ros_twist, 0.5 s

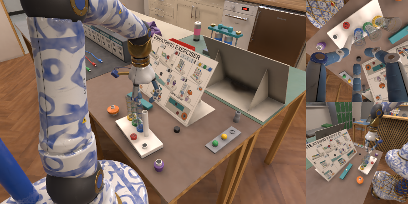R 387 220 184, 0 0 -100, 91 41 0, 38, tips 0 -28 146, 23 13 147, -23 13 146. Base. Camera 44 -307 658, 47 64 -61, 79 -61 -3

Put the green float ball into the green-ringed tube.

twist: {linear: {x: 0.119, y: -0.174, z: -0.035}, angular: {x: 0.00, y: 0.01, z: -0.17}}
gripper: {position: 0.041}
thumb: {thumb_x: 0.000, thumb_y: 0.000, thumb_z: 0.000}
index: {index_x: 0.000, index_y: 0.000, index_z: 0.000}
middle: {middle_x: 0.000, middle_y: 0.000, middle_z: 0.000}
cmd_vel: {linear: {x: 0.000, y: 0.000}, angular: {z: 0.000}}
